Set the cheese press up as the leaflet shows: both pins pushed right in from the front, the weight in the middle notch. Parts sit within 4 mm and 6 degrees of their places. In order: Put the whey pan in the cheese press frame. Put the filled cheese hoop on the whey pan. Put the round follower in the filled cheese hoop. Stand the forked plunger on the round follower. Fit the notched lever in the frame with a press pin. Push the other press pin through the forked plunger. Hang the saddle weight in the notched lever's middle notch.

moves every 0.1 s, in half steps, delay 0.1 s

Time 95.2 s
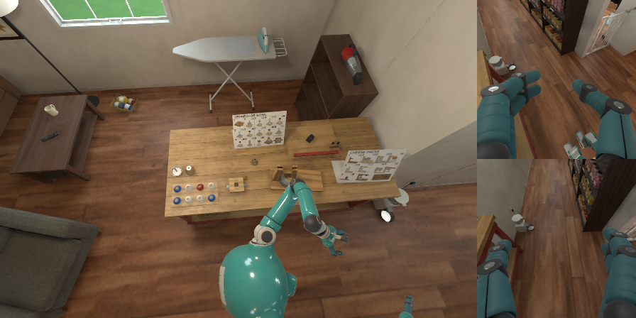C566 R687758182582557506507500400126t500425646i512574647m488574647e615766121 L622759253574557464456500410045t500532645i512469647m488470647e583773330

B513500500
hold
B502500502
B503500507
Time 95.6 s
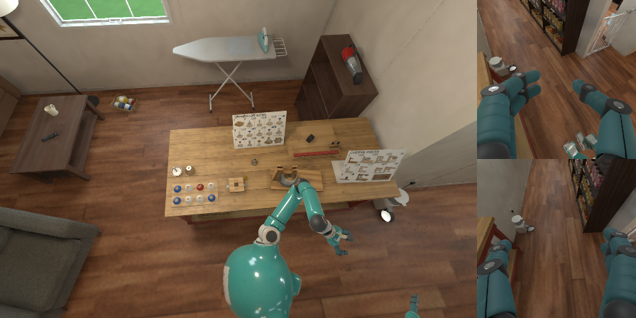C566 R693759182582557506507500400126t500425646i512574647m488574647e621766122 L628759253574557464456500410045t500532645i512469647m488470647e589773331

B506500514
B509500521
B512499528
B515499535
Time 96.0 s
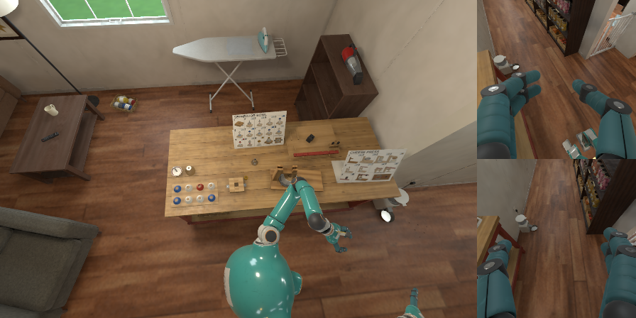C566 R696758190581557510512500401126t500425646i512574647m488574647e626766125 L628758258575557468461500408045t500532645i512469647m488470647e587774333

B518499541
B521499547
B523499553
B525500559
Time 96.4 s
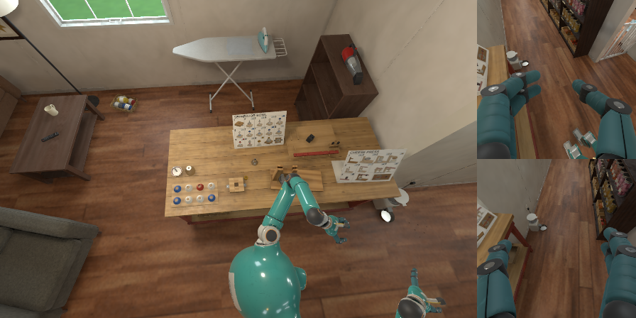C566 R705758211580557520525500403126t500425646i512574647m488574647e643766137 L628758269579557478473500404045t500532645i512469647m488470647e579773338

B527500563
B529500567
B530500571
B532500576
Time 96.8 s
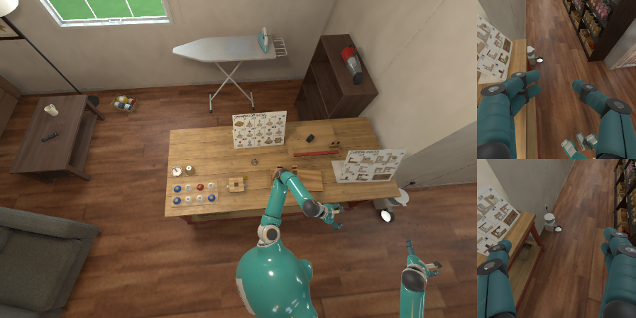C566 R713758245574557535543500410126t500425646i512574647m488574647e666766159 L627758287582557494492500400045t500532645i512469647m488470647e565773345

B533499578
B534499581
B535500583
B536500584
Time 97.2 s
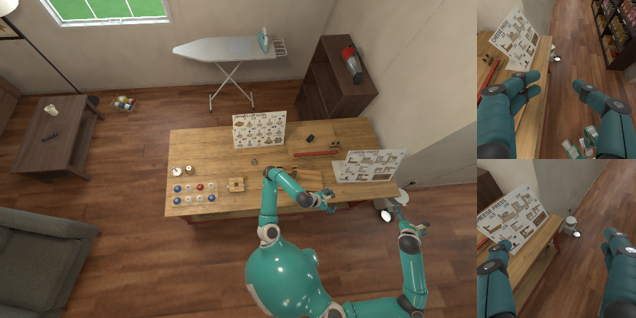C566 R714758288564557552563500422126t500425646i512574647m488574647e688766192 L620758308581557513516500401045t500532645i512469647m488470647e547774349

B536500584
B536500585
B536500585
B536500583
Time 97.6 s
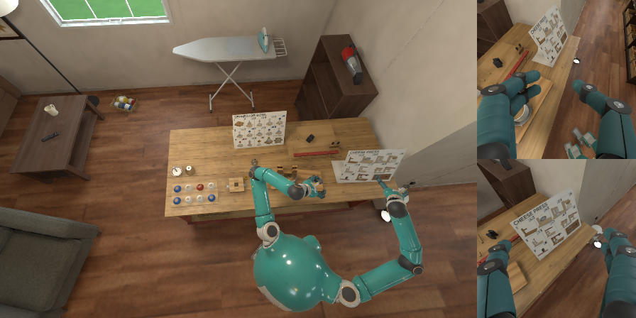C566 R704758332548557566581500441126t500425646i512574647m488574647e703766233 L608758328575557533541500409045t500532645i512469647m488470647e527774350

B535500581
B534500579
B532500577
B531500574
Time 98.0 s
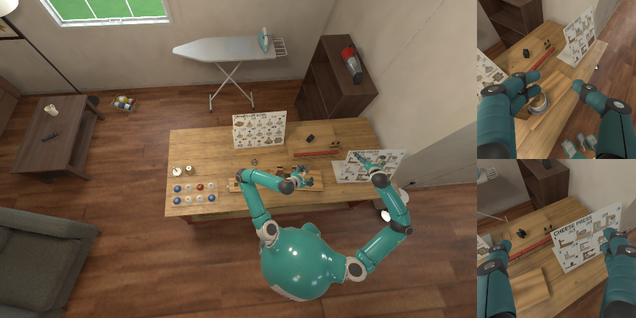C566 R687758367533557575591500460126t500425646i512574647m488574647e707766275 L594758342566557548559500419045t500532645i512469647m488470647e507774345

B529500569
B528499565
B525499560
B523499554
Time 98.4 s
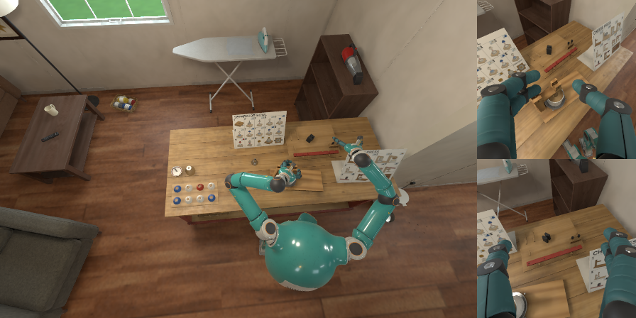C566 R663758396517557580598500480126t500425646i512574647m488574647e702766311 L577758353554557561575500434045t500532645i512469647m488470647e492774337

B521500549
B518500543
B516499537
B513499530
